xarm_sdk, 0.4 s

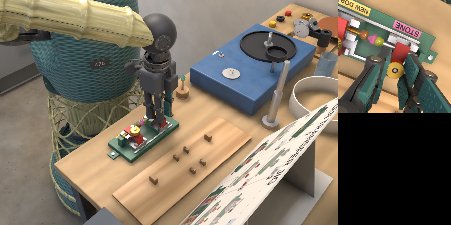R 497 101 72, 0 1 -100, -57 82 1, 21. Camera 1137 -105 697, -68 25 -68, 34 94 1
arm.set_servo_cartesian([496.9, 100.8, 72.1, 179.4, 0.2, -145.4])
arm.set_gripper_position(160)

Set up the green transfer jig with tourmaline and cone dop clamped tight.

arm.set_servo_cartesian([496.1, 99.9, 73.9, 179.8, -0.3, -199.2])
arm.set_gripper_position(82)
